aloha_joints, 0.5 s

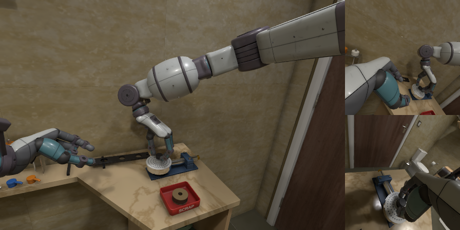R joints 91 27 -110 78 103 -99 -156, 624 -172 90, 0 0 -100, -89 -45 0, 29, tips 21 33 153, 34 82 154, 9 82 155. L joints 19 42 -22 112 82 -43 28, 576 91 193, -13 -86 -50, -98 18 -4, 29, tips 22 -24 153, 22 -92 155, 8 -54 93. Torso joints 559. Base. Camera 98 157 476, 76 -56 -33, -57 -82 6
[0.333, 0.727, -0.385, 1.961, 1.425, -0.746, 0.492, 0.25, 0.022, -0.024, 0.153, 0.022, -0.092, 0.155, 0.008, -0.054, 0.093, 1.590, 0.468, -1.926, 1.362, 1.799, -1.729, -2.723, 0.24, 0.021, 0.033, 0.153, 0.034, 0.082, 0.154, 0.009, 0.082, 0.155, 0.559, 0.000, 0.000, 0.000]

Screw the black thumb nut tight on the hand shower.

[0.331, 0.726, -0.387, 1.958, 1.425, -0.745, 0.491, 0.24, 0.023, -0.023, 0.153, 0.022, -0.092, 0.155, 0.009, -0.054, 0.093, 1.577, 0.478, -1.912, 1.332, 1.857, -1.709, -2.635, 0.05, 0.022, 0.047, 0.150, 0.033, 0.073, 0.153, 0.009, 0.073, 0.152, 0.560, 0.000, 0.000, 0.000]
